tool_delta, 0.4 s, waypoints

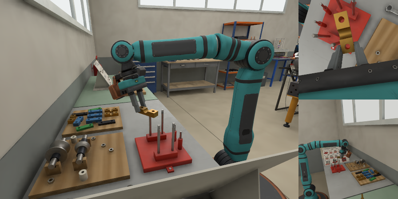R -38 241 572, 29 93 -22, -61 0 -79, 28. Base. Camera 1282, 0 34 94, 100 1 0

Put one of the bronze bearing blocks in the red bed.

R570526514525501438472 B500500500
